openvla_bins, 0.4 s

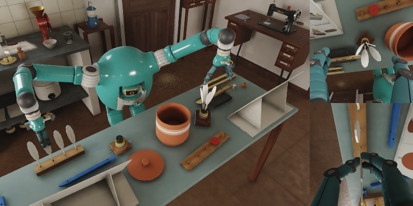R -516 191 1127, 14 88 46, 57 31 -76, 0, tips 0 -8 145, 12 6 146, -12 7 146. L 324 -124 1225, 0 76 65, -92 26 -31, 126, tips 0 75 145, 12 -74 147, -12 -74 147. Base. Camera 1007, 0 -77 -64

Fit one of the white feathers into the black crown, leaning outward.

129 115 116 128 128 128 0 128 128 128 128 128 128 128 128 128 128 128 128 128 128 128 255 128 128 128 128 128 128 128 128 128 128 128 128
